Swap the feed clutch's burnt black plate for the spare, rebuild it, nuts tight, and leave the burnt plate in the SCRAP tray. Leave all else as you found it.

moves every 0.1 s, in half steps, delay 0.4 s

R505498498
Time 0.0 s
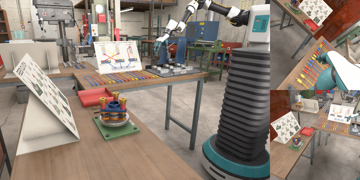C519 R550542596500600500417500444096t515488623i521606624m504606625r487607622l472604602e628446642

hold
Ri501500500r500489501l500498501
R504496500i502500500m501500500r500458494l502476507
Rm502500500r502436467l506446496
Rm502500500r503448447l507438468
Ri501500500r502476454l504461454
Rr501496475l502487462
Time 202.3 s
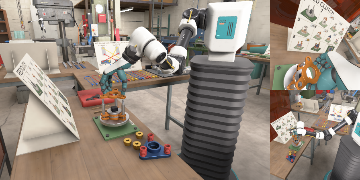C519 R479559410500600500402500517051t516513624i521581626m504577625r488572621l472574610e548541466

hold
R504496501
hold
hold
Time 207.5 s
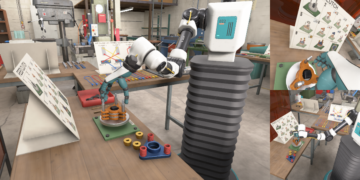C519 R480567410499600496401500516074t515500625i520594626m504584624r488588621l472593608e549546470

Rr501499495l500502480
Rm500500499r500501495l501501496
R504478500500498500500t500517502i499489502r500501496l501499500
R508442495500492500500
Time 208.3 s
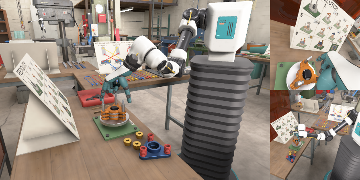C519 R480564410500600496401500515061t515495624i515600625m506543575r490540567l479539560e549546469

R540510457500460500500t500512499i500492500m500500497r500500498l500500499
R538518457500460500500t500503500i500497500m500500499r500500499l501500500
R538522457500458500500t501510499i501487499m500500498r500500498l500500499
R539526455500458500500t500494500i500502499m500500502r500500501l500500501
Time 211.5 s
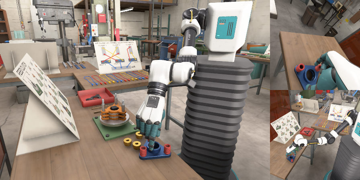C519 R515584368501600500464500407039t515510624i515585626m506543575r490540566l479539560e562541459

hold
R502496501
Rt500507500i500495500
Rt500513500i500489500
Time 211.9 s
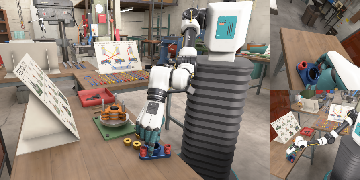C519 R515588368500600500464500407039t515510624i515585626m506543575r490540566l479539560e562542460

Rt500513500i500489500
Rt500510500i500488500
Rt500498500i500498500
Rt501508498i501488497m500500498r500500498l500500499
Rt502520495i503478494m500500497r500500497l501500497
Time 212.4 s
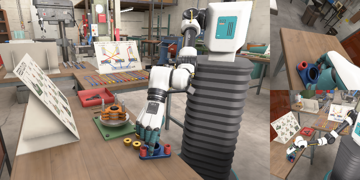C519 R515588368500600500464500407032t515515624i515580626m506543575r490540566l479539560e562542460

Rt503527492i504471491m500500497
Rm500500497r500500497
Rt502528492i503471491m500500497r500500497l501500498
Rm500500497l501500498
Rm500500497r500500497l500500498
Ri504471492m500500497r500500497l500500498
R502494501
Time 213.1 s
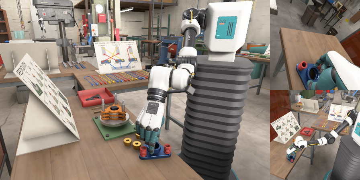C519 R515588368500600500464500407023t515521624i516574625m506543571r490540563l479539557e562542460

R502480501m500500497r500501497l500501498
R501462503
R495436507
R488416519500502500500m500501498r500501499l500501499
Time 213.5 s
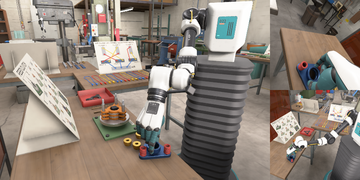C519 R515588368500600500464500407024t515520624i514574625m506544567r490540560l479539554e562542460

R470408538500506500500
R456410554500508500500
R446414563500510500500r499501499l500501499
R444416567500510500500
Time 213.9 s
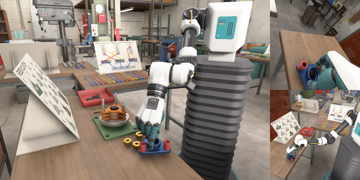C519 R515583368500600500464500407024t515520624i514574625m506544565r490541557l479540552e562542460

R441424570500510500500
R437438574502510501500
R432462581502512501500
R429482584500512500500
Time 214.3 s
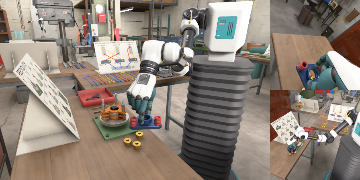C519 R506566378500600499459500409024t515520624i514574625m506545563r490541557l478541551e556543463

R426498587500512500500
R430500582500512500500
R458500554
R488494521
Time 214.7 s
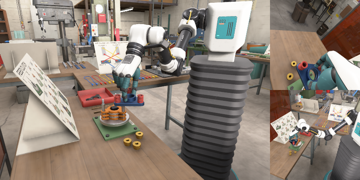C519 R493554393500600500452500412024t515520624i514574625m506545563r490542556l478542551e545544471

hold
R505492498
Rt501528492r500501500
hold
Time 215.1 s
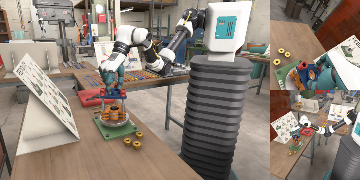C519 R479555408500600500446500416024t515520624i514574625m506545563r490542556l478542551e533546485

hold
R501494503
hold
hold
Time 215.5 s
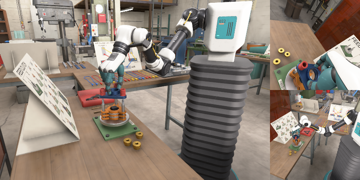C519 R480555408500600500446500416024t515520624i514574625m506545563r490542556l478542551e533546485

hold
R502496501501498498500
R502500501501494498500
R502506501
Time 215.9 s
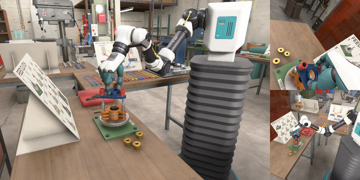C519 R479555408500600500446500416024t515520624i514574625m506545563r490543556l478542551e533546485

R504510501
R504514500
R504516501
R504514501
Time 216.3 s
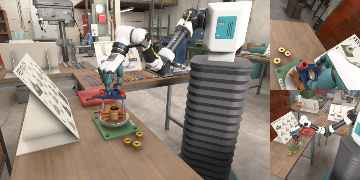C519 R479556408501600500447501415024t515520624i514574625m506545563r490543556l478542551e533546485

R504510501
R504504501
R504502501
R502500501t500528492i505471491
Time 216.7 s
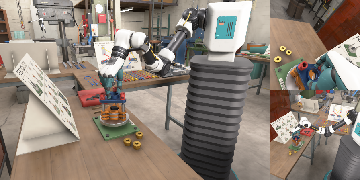C519 R479560408501600500448501415024t515520624i514574625m506545563r490543556l478542551e533547486

hold
hold
hold
hold
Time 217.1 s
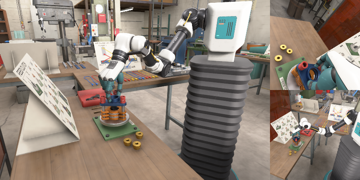C519 R479563408501600500448501415024t515520624i514574625m506545563r490543556l478542551e534548487

R504492501
R504490500
hold
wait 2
R504508500
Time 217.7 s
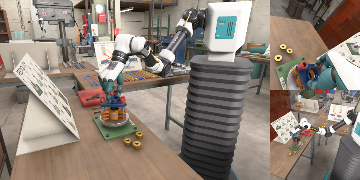C519 R479564408501600500448501415024t514520624i515574625m506545563r490543556l478542551e534548487

R504522500
R504524501
R504516501
hold
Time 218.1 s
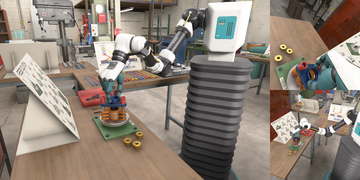C519 R479563408501600500448501415024t514520624i515574625m506545563r490543556l478542551e534548487

hold
hold
R504496501t500521495i503478495
Rt500507499i501492499
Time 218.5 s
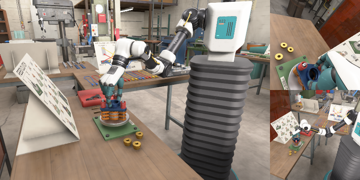C519 R479568408501600500448501415024t514520624i515574625m506545563r490543556l478542551e536550488

Rt500499500i500501500
Rt500497500i500503500
Rt500495500i500505500
R502496501t501488500i501511500m500499505r500500503l501498502
R502496501t501491500i501508500m500500506r500499504l500499503
Rt501495500i501504500m500500507r500498507l501498506
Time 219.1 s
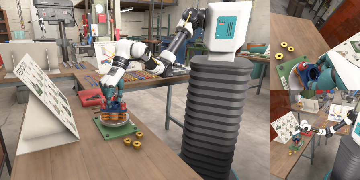C519 R479569408501600500448500415026t514519624i514575626m506545563r490543556l478542551e536550488

Rm500500506r500499504l500499504
Rm500499505r500501503
Rr500500502l500500502
Rr500500502
